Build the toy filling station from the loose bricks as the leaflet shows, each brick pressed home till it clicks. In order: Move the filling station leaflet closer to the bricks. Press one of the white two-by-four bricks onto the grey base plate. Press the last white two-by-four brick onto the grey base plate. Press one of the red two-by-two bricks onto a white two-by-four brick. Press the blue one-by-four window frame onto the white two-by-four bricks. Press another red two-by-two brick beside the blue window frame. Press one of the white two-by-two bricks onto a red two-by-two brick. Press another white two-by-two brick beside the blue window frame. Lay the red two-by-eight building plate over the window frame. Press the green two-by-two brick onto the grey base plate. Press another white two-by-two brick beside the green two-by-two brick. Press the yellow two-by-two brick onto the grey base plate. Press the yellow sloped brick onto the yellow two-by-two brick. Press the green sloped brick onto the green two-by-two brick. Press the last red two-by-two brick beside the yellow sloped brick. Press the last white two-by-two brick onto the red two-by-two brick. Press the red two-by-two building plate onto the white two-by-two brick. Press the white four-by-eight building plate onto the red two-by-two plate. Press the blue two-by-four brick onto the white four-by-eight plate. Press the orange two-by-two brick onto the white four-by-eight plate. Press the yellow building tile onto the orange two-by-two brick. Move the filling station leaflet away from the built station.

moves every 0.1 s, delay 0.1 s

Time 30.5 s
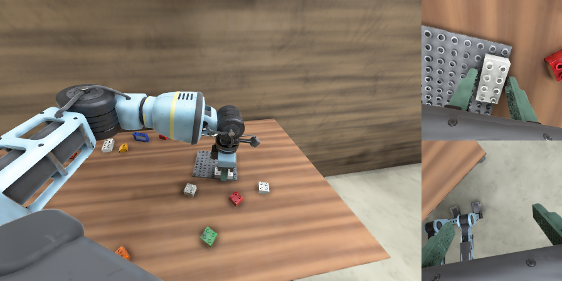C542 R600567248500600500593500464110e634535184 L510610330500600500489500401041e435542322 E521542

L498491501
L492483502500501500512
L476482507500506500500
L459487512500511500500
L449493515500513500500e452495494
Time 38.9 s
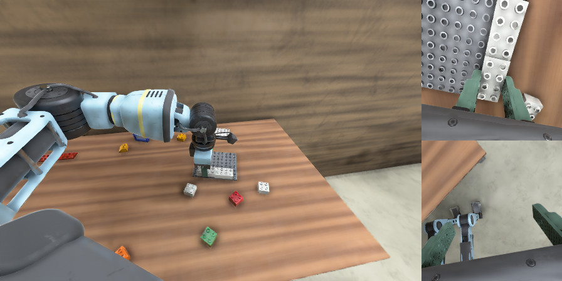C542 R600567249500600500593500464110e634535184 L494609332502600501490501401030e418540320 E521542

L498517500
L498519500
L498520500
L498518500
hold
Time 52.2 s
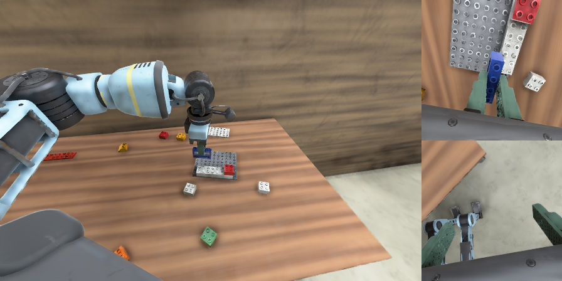C542 R600566248500600500593500464110e634534184 L493591338500600500489500401014e419534320 E521542

L515503492
L505500498
hold
hold
L500500500
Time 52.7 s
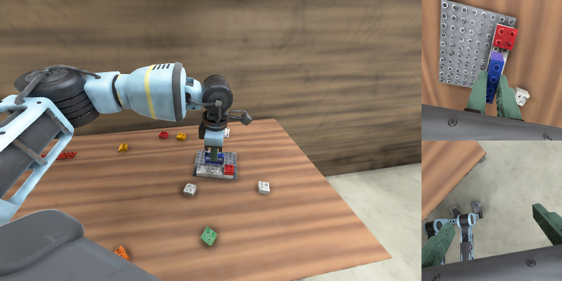C542 R600566248500600500593500464110e634534184 L501592333500600500489500401014e426533321 E521542

hold
L500503500
L501510499499500499500
L501515499
L500516500
L501513500
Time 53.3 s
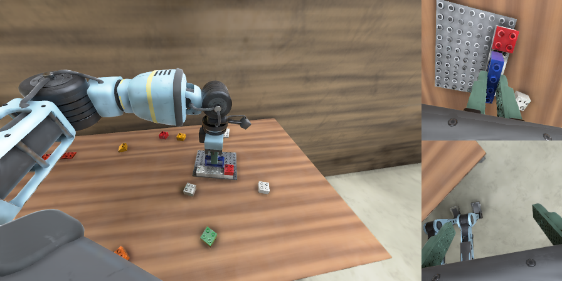C542 R600566248500600500593500464110e634534184 L501596333501600499489499401014e426535321 E521542

L502507500
L502503500
L501502500
L500503500
hold
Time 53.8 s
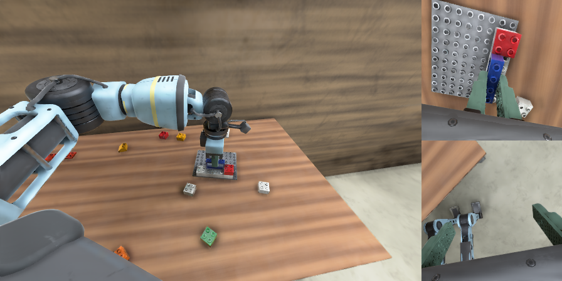C542 R600566248500600500593500464110e634534184 L502600333501600499489500401014e426537321 E521542

hold
L499506500
L499510500
L499513500499500501500
L499515500
L498514500
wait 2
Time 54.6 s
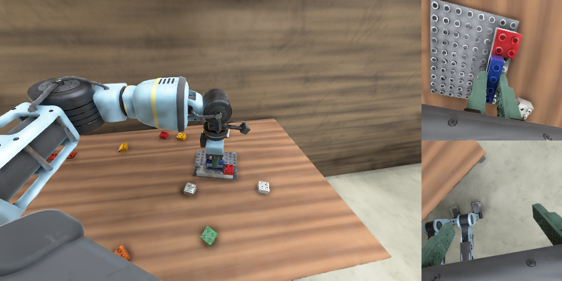C542 R600566248500600500593500464110e634534185 L502601333501600500489500401014e426538322 E521542

L499508500
L500502500500500500511
L500501500
hold
hold
hold
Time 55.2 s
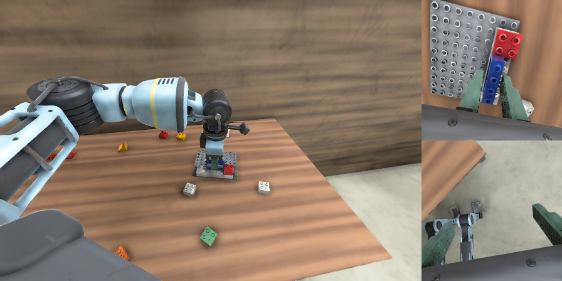C542 R600566248500600500593500464110e634534184 L502601333501600500489500401025e426537321 E521542

hold
L499489501
L497480503500498500528
L490480508500487500500
L484486514500476501500
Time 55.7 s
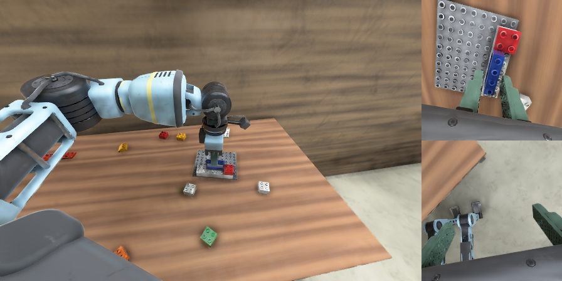C542 R600566248500600500593500464110e634534184 L501595334501600500493500400025e425536321 E521542

L480492518500470500500
L479497519500468500500e484495497
L478500519500468500500
L478501519500469501500
L478503519500470501500
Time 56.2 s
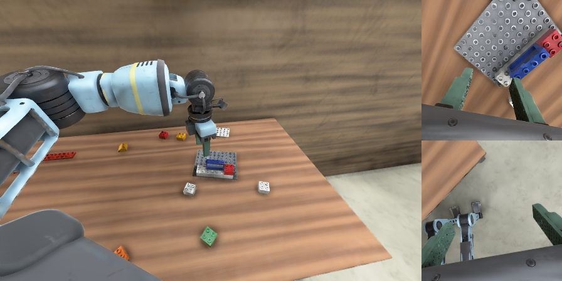C542 R600566248500600500593500464110e634534184 L490592343501600500547499412053e418533319 E521542

L479504519500469500500
L478504519500469500500
L478504519500469500500
L478504519500469501500
L479504519500469501500e491500497
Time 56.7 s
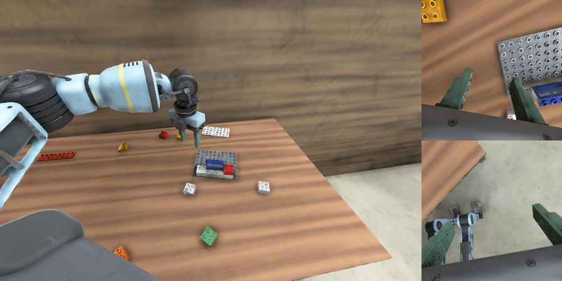C542 R600566248500600500593500464110e634534184 L478594354501600500588499452053e411534318 E521542

L479504519500469500500e493498498
L479503519501469500500
L479503519501469500500
L478504519500469500500
L478504519499469500500
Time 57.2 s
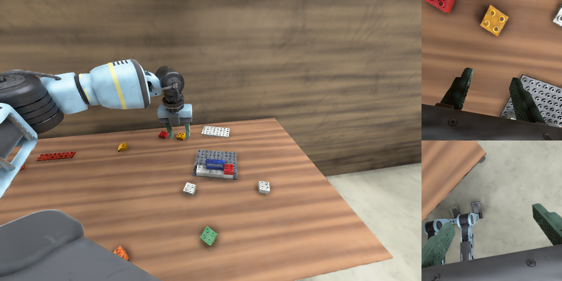C542 R600565248500600500593500464110e634534184 L467596364501600501600499509053e407534317 E521542

L479504518500469501500
L479503518500469501500
L479504519500469500500
L479504519500468500500
L479504519500469500500
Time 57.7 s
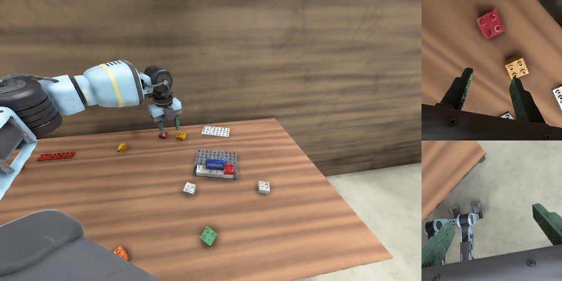C542 R600565248500600500593500464110e634534184 L455598374500600500578500562053e405536316 E521542

L479505519500469500500
L480507518500470500500e504500501
L482508516500473500500e505502502
L485508513500478501500e505503501
L492507507500488501500
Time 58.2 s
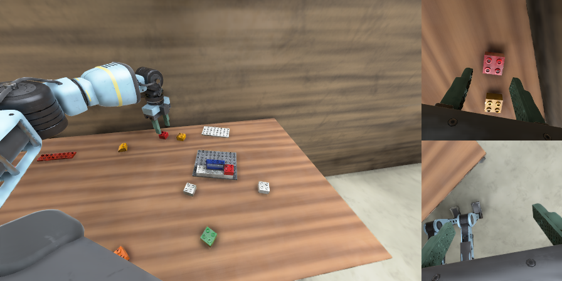C542 R600565248500600500593500464110e634534184 L444602383500600499535500594053e407538317 E521542

L498502503501496500500
hold
hold
L500507499500501500491
L500515498
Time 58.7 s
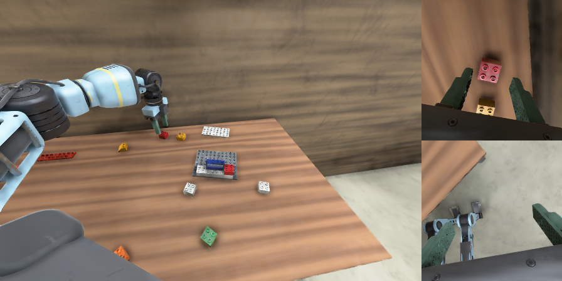C542 R600566248500600500593500464110e634534184 L443603385500600500528500596053e408539317 E521542

L500519497
L500516498
L500510499
hold
hold
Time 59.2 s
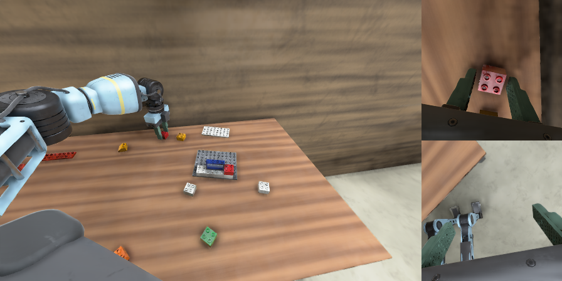C542 R600566248500600500593500464110e634534184 L443611384500600500528500596044e407542317 E521542

L500500500500500500460
L500500500500500500460
L500500500500500500462
hold
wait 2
L503494496500502500500
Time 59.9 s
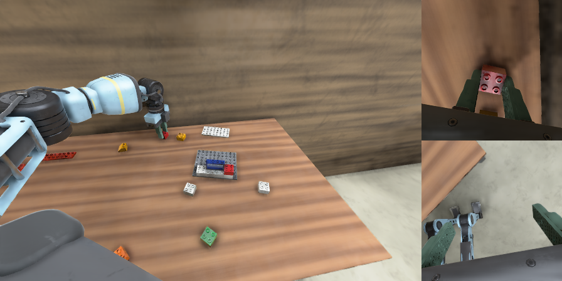C542 R600566248500600500593500464110e634534184 L443611384500600500528500596030e407542317 E521542

L507488492500506500500
L512487487500516500500
L515490483500527500500
L517492481500533500500
L517492481500534500500
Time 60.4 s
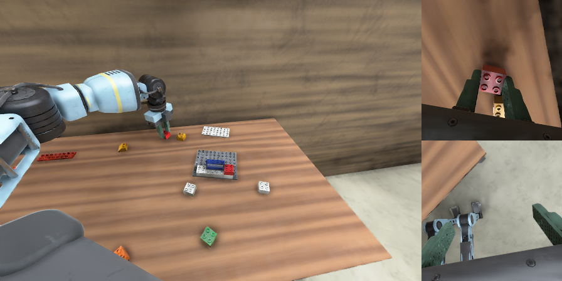C542 R600566248500600500593500464110e634534184 L448606378500600500550500587030e404540316 E521542

L517492481500533500500
L517492480499533500500
L517493480499533500500
L518493481500533500500e499494499
L518493481500534500500e501494500
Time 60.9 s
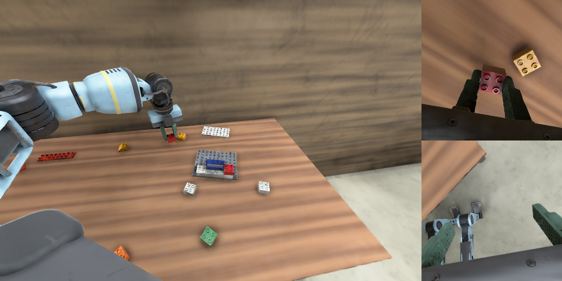C542 R600566248500600500593500464110e634534184 L457602368500600500591500541030e402538315 E521542

L518493481500534500500e501496500
L517493481500533500500e501497500
L517493480499533500500e503497501
L517492480499533500500e504494501
L517493481500533500500
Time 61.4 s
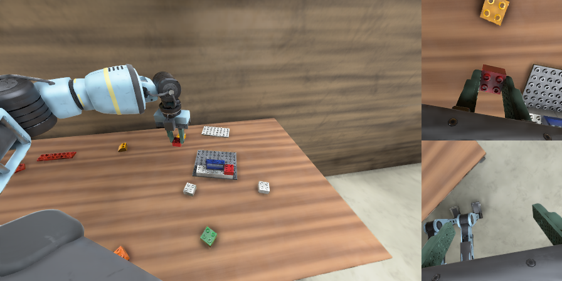C542 R600565248500600500593500464110e634534184 L467598358500600500598500480030e403535315 E521542

L518493481500534499500
L518494480499533500500
L517493480499533500500
L517493481500533500500
L517493481500533500500
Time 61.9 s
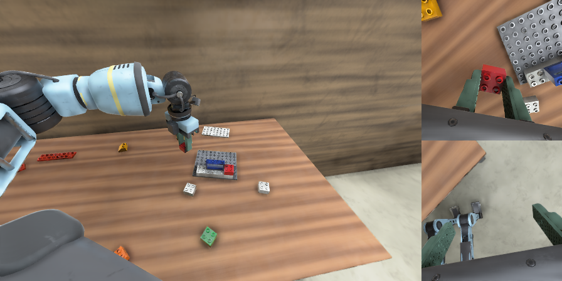C542 R600566248500600500593500464110e634534184 L476594347500600500568500426030e406534316 E521542

L518494480500534500500e510495503
L518494480499533500500e511493503
L518495481499533500500
L516498482500530499500
L514501484500524499500
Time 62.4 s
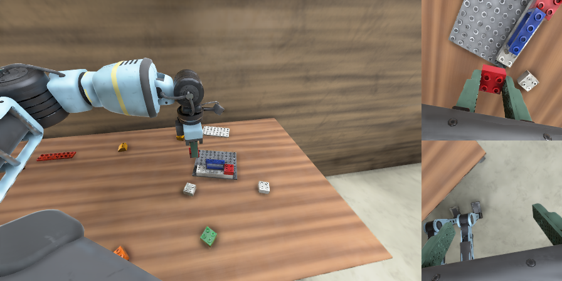C542 R600565248500600500593500464110e634534184 L485590337499600500513500401030e411531318 E521542

L508501491500514500500
hold
hold
hold
hold
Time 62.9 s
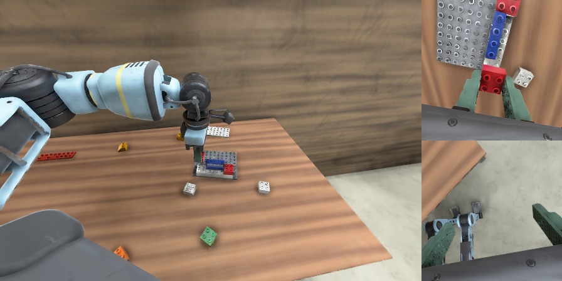C542 R600565248500600500593500464110e634534184 L489591332500600500489500401030e414532318 E521542

L501507499
L502514499
L502519499
L500520500500499500500
L500519500
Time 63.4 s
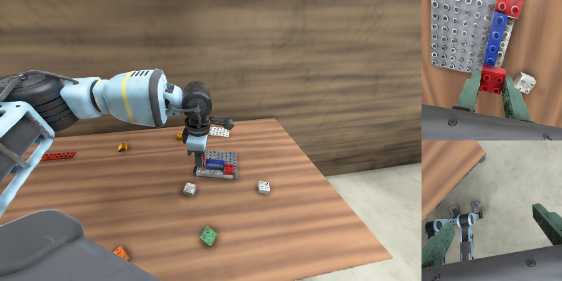C542 R600565248500600500593500464110e634534184 L490597332500600500490500401030e415534319 E521542

L500516500
L501510500
L502505500
L502503500
L500503500
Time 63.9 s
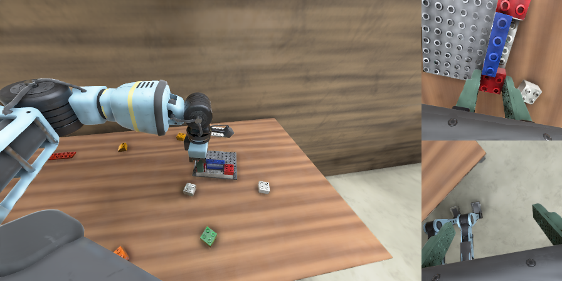C542 R600565248500600500593500464110e634534184 L490603332500600500490500400030e415538319 E521542

hold
hold
L499506500
L499510500499500501500
L498513500
L498515500
